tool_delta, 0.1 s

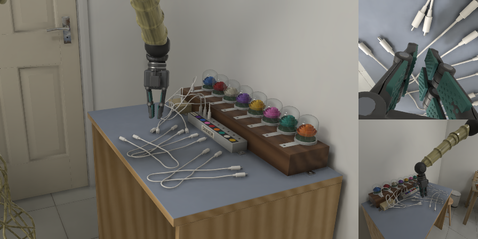R -74 503 1397, -2 98 -20, 100 0 -10, 15. Base. Camera 591, 1 35 94, 100 -1 0

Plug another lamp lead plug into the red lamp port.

R507480526507489527501 B500500500
